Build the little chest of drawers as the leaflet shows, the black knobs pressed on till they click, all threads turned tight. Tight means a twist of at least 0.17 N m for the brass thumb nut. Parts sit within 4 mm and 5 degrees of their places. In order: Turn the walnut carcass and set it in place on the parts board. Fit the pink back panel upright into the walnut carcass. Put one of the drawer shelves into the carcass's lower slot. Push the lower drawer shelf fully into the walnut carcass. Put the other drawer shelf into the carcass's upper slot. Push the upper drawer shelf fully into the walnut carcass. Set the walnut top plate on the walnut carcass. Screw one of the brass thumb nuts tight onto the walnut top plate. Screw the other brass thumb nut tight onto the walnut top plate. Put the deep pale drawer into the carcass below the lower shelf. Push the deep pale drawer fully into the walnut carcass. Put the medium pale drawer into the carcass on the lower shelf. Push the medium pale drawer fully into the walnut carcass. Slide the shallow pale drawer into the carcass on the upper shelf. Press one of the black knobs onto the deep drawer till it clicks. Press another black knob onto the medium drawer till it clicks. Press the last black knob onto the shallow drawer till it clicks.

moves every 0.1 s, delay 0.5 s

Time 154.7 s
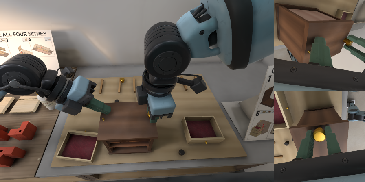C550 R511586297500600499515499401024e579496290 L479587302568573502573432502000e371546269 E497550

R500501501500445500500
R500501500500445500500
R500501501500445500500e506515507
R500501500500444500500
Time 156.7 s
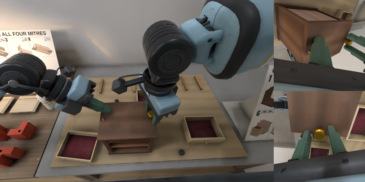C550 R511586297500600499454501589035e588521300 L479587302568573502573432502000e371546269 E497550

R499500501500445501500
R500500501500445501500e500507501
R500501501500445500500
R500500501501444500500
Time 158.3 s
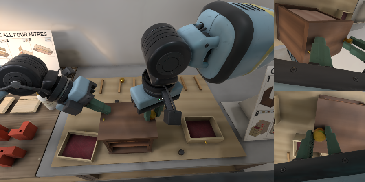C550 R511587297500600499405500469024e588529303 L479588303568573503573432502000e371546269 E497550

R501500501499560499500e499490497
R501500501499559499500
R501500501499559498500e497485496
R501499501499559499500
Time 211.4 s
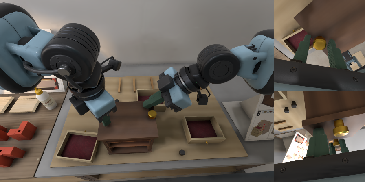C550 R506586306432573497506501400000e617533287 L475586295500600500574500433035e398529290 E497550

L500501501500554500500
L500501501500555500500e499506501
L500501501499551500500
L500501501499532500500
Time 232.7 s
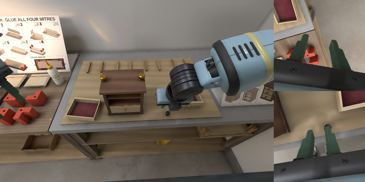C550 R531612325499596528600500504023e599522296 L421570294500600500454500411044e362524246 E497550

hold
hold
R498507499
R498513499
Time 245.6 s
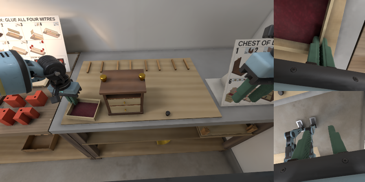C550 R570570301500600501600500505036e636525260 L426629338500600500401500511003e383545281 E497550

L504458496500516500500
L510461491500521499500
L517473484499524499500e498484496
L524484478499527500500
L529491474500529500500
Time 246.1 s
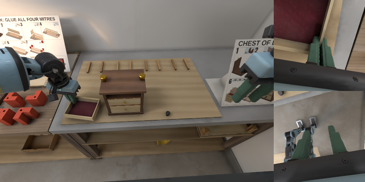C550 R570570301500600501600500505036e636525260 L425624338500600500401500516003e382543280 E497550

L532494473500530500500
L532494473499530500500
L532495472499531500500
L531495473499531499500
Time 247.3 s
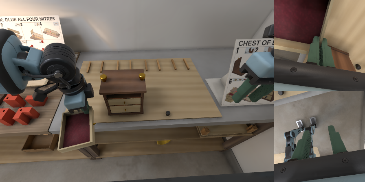C550 R570570301500600501600500505036e636525260 L457603311500600500482500598003e387531283 E497550

L530495493500530500500
L530494495500530500500e527496511
L530494497500531500500e528495510
L530494498500530499500
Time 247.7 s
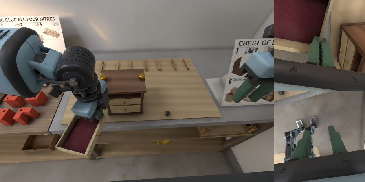C550 R570570301500600501600500505036e636525260 L470601303500600500528500596003e396530289 E497550

L530495498500530500500
L530495499500530500500
L530495499500530500500
L527495499500528500500
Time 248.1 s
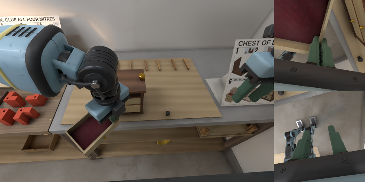C550 R570570301500600501600500505036e636525260 L483599300500600499568500573003e408529294 E497550

L518499503500519500500
L508505508500509500500
hold
L500501502
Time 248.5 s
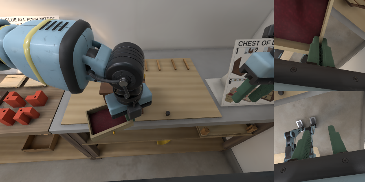C550 R570570301500600501600500505036e636525260 L497596299500600499594500535003e420529298 E497550

L500500500501500500500
L500500500
L500500501
L499500504500501500500
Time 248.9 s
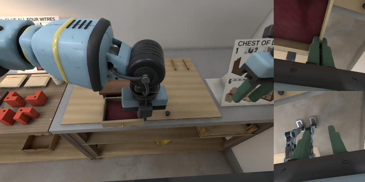C550 R570570301500600501600500505036e636525260 L505596301500600499600500506003e428531300 E497550

L498501506
L498501507
L498501507
L499500508
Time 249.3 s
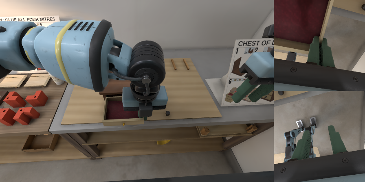C550 R570570301500600501600500505036e636525260 L505597301500600500600500505003e428531300 E497550

L499500509
L500500513
L499500517
L499501519e502498500
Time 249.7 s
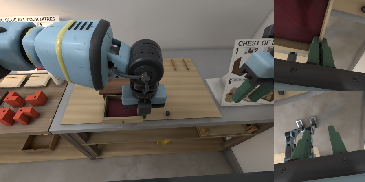C550 R570570301500600501600500505036e636525260 L504597303500600500600500504003e428532300 E497550

L499501520501500501500
L500500520
L499500519500500500500
L499500512
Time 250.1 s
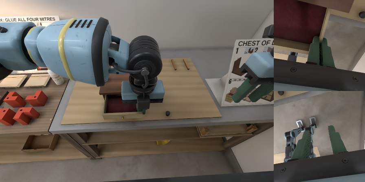C550 R570570301500600501600500505036e636525260 L504597308500600500600500504003e428533300 E497550

hold
hold
hold
L500500500500500500511
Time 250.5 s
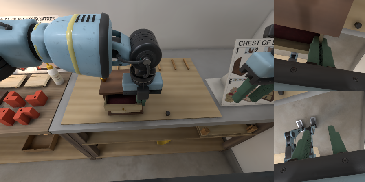C550 R570570301500600501600500505036e636525260 L504597316500600500600500504003e429532300 E497550

hold
hold
hold
L500497500
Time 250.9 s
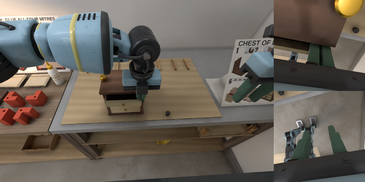C550 R570570301500600501600500505036e636525260 L503597319500600500600500504003e429533300 E497550

L500492500
L500486499501500500500
L499479499
L494482496505500500522
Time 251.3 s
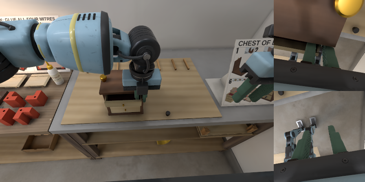C550 R570570301500600501600500505036e636525260 L503597319500600500600500504014e429533300 E497550

L488492492512500501500
L484500489517500501500
L482502488518500501500
L482502487517500501500
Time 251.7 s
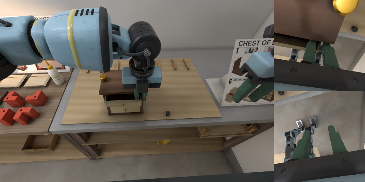C550 R570570301500600501600500505036e636525260 L503594319500600501600500504014e429531300 E497550

L483502487518499501500
L484503489517499501500
L485505490515500501500
L489510493510500500500e499498499
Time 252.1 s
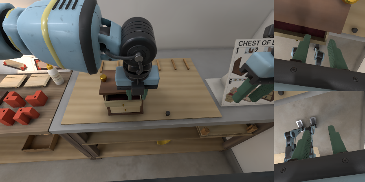C550 R570570301500600501600500505036e636525260 L499590316499599517600500504036e424525298 E497550

L495517498505500500500
L499517503
L500510508
L500503512
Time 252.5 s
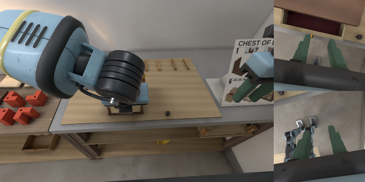C550 R570570301500600501600500505036e636525260 L491591311498591542600500505036e418521295 E497550

L499500515
L498499518
L499500519
L499500517
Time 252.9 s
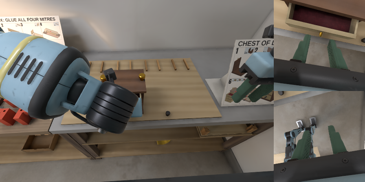C550 R570570301500600501600500505036e636525260 L488597309498586551600500505036e419523296 E497550

L499500512
L500500507
hold
hold
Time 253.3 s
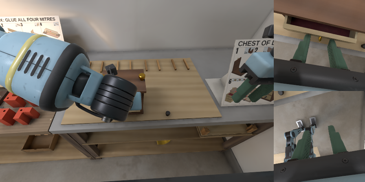C550 R570570301500600501600500505036e636525260 L488597316498586551600500505036e417524296 E497550

hold
R495507503497504501497 L500498494
R488515506493509503497 L498495488499500500500
R480526510487516506500 L488491483496500500500
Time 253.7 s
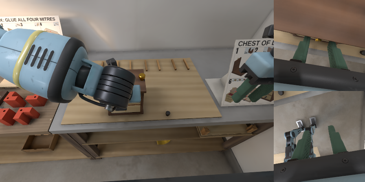C550 R570570301500600501600500505036e636525260 L488598321498586551600500504036e416524296 E497550

R473535513483521509500 L475487481493500500500
R469539515482523510500 L461484481491500499500e457489479
R468539516482524510500 L452483483489500499500e448489471
R468538517481525510500 L449482484488500500500
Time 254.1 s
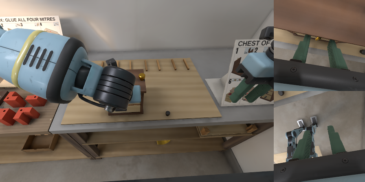C550 R569571301499600499600501503034e635525261 L488597321498586551600500504036e416524296 E497550

R469538517481525510500e483520524 L448481483488500500500
R469538518481525510500e483523522 L448481483488500500500
R468537518482524510500e483528520 L448481484488500500500
R469538518483523510500e484533517 L448481483487500500500
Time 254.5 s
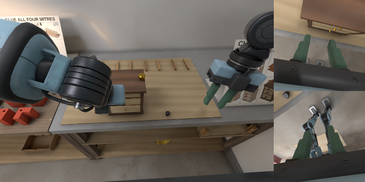C550 R557587307482595475594510469033e629528272 L475591312499591541600500504036e405520290 E497550

R472536517484522509500e485532513 L448480483488500499500
R483530511490514506500 L448481484488500500500
R494522505 L450482485488500500500
R499512501500501501500 L461486487490500500500
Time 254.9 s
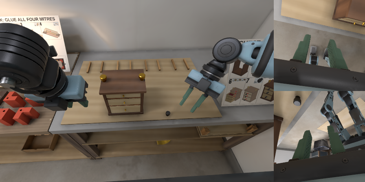C550 R543603315457581460574507434033e622537283 L453582305499597525600500504036e382519274 E497550

L474490491494500500500
L487495496497500501500
hold
hold
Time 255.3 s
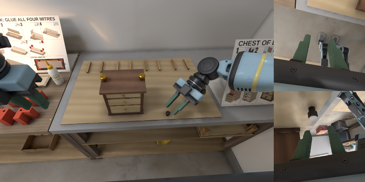C550 R533617321439567459555500417033e615550289 L431574298500600507600500504036e366523255 E497550

hold
R500500500
R499505501
R497512502500501501500
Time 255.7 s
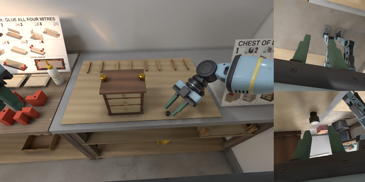C550 R533619321438567459555500416033e614552290 L421571295500600500600500504036e361527247 E497550

R497516502
R498514501
R499510500
hold
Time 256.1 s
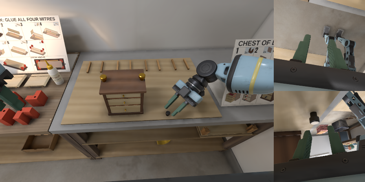C550 R533619321438567459555500416033e614552290 L421571295500600500600500504036e361526247 E497550

hold
R501500500500500500481
hold
R500500500
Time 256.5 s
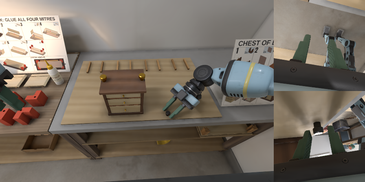C550 R532625321437566460554501416033e613555290 L421571295500600500600500504036e361526247 E497550

hold
hold
R500500500500500500494
hold
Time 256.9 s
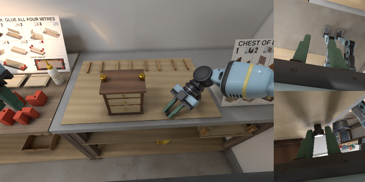C550 R532625321437566460554501416019e613556290 L421571295500600500600500504036e361526247 E497550

hold
R499492499501499500500 L507500507500500498464
R497485497503498499500 L516501515500500495500e507494513
R489488488511494494500e502478501 L527501526500500492500e512491522
R480495478520489490500e497470505 L536502535501500490500e516492530
R474498473525486488500e488465509 L540502539501500488500e521496534
R472500471527485486500 L542503539501500488500e522498534
R471500474528485486500 L542502539501500488500e524499533
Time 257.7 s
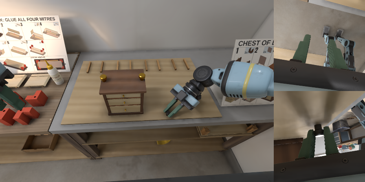C550 R532624321437567460555501416019e613555290 L422571296501600500600499504036e362526248 E497550

R471499480528484487500 L542502540501500487500e524502531
R472499486527484486500e446473519 L541502540501500487500
R471498493527485486500e445489517 L541501540501500488500
R470497500528486487500e439493514 L542502540501500488500
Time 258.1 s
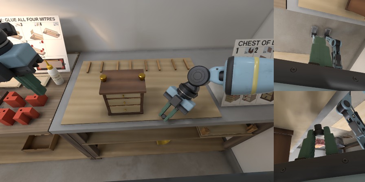C550 R526621314449580469564512424019e611544292 L434571307513599500599487504000e369523260 E497550

R469495507528486487500 L541502539502500488500
R468496511527485486500 L533511532502500489500
R467496515528485486500 L525520524501500491500
R468495517528486487500e438503495 L513523513501500494500
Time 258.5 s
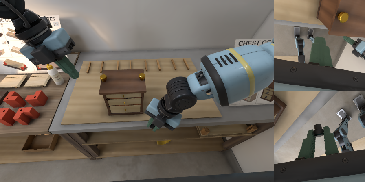C550 R512621303475597501586523454019e591526300 L455572327533594500594467504000e380523274 E497550

R470495516525487488500e453517496 L505521504501500497500e501509502
R481500515516491491500e478523501 L500513501e498506499
R493505515507496496500e495517502 L500504500
R499505510e502508502
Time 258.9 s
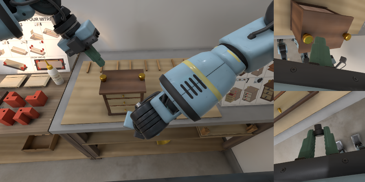C550 R499621305490592538597517483019e563524305 L472574343548588501588452504000e392529286 E497550

R500501504501500500500
hold
hold
R502502502 L499507501500500499500
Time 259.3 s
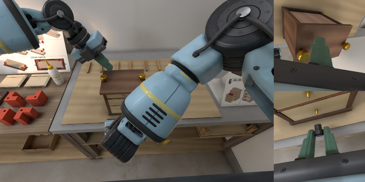C550 R487619312495575566600502505019e543529304 L475583346553585502585447503000e395534289 E497550

R503503505499501499500 L499513501
R502503506 L499514501
R501501506 L499510500
R501501505 L499509500
